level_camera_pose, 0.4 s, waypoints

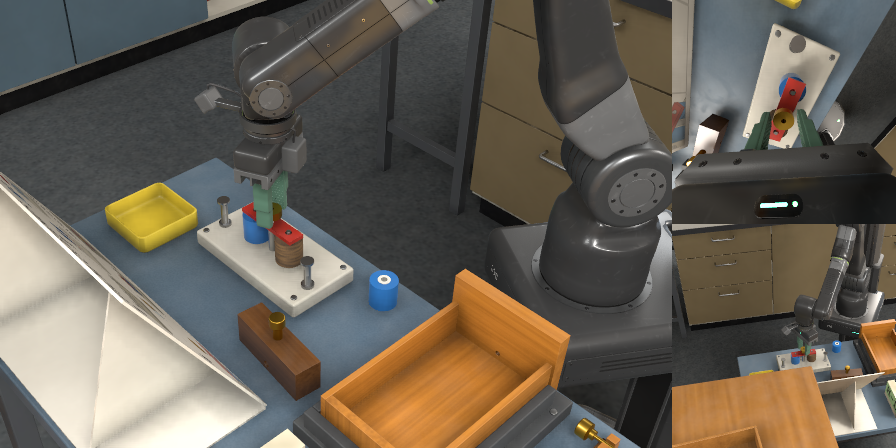R -77 699 916, 0 100 0, 36 0 93, 35. Camera 1641, 1 62 78, 100 -1 0
R481675479500600500536500593035

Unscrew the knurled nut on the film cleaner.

R481675479500600500595500531035
